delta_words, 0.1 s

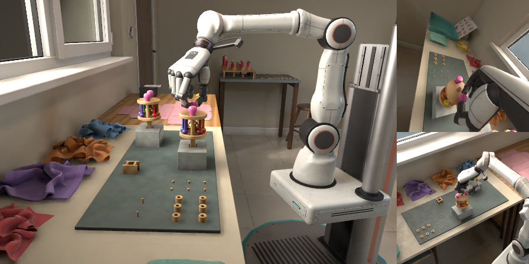R -14 221 966, 0 100 1, -60 1 -80, 10, tips 24 42 155, 25 86 157, 9 62 105, -14 57 94, -30 56 85. Base. Camera 410, 0 30 95, 100 -1 0

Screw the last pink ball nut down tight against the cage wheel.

R down 1 cw 6 close 3t500503498i500497497m500500496r500500496l500500496 B500500500
